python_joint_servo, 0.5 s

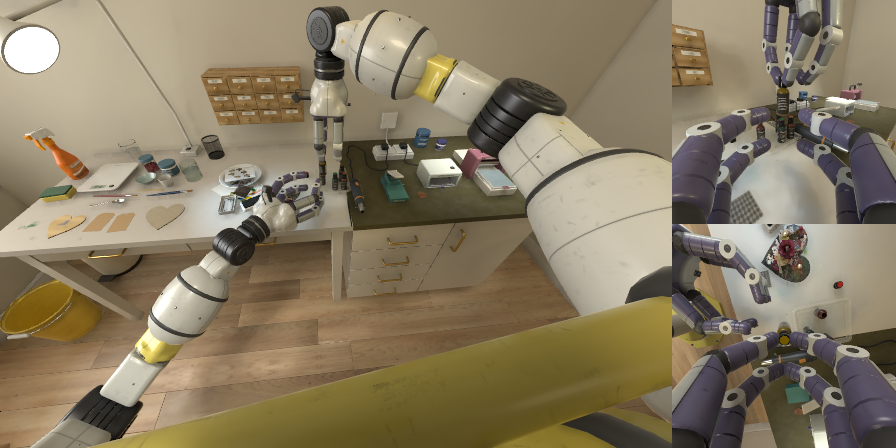R joints 97 15 -80 60 -90 103 -118, 865 -153 219, -1 1 -100, 96 -28 -1, 13, tips 30 -18 233, 29 20 233, -29 10 233, -29 -9 233. L joints 28 19 -41 106 -147 23 -88, 816 -67 126, 68 -74 0, -74 -68 0, 46, tips 29 36 235, 29 -36 234, -29 -36 234, -29 36 234. Torso joints 518. Camera 149 -17 633, 67 -15 -73, -21 -98 0
right.servo_j([1.685, 0.270, -1.394, 1.050, -1.567, 1.800, -2.066])
right.gripper.move(0.013)
right.move_thumb(0.030, -0.018, 0.233)
right.move_index(0.029, 0.020, 0.233)
right.move_middle(-0.029, 0.010, 0.233)
right.move_ring(-0.029, -0.009, 0.233)
left.servo_j([0.492, 0.328, -0.709, 1.855, -2.567, 0.405, -1.545])
left.gripper.move(0.046)
left.move_thumb(0.029, 0.036, 0.235)
left.move_index(0.029, -0.036, 0.234)
left.move_middle(-0.029, -0.036, 0.234)
left.move_ring(-0.029, 0.036, 0.234)
torso.move(0.518)

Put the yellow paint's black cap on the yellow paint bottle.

right.servo_j([1.689, 0.238, -1.402, 0.980, -1.576, 1.793, -2.745])
right.gripper.move(0.000)
right.move_thumb(0.030, 0.001, 0.225)
right.move_index(0.030, -0.006, 0.222)
right.move_middle(-0.029, -0.016, 0.220)
right.move_ring(-0.029, 0.017, 0.220)
left.servo_j([0.576, 0.220, -0.732, 1.709, -2.583, 0.402, -1.558])
left.gripper.move(0.027)
left.move_thumb(0.029, 0.028, 0.233)
left.move_index(0.029, -0.027, 0.232)
left.move_middle(-0.029, -0.027, 0.232)
left.move_ring(-0.029, 0.027, 0.233)
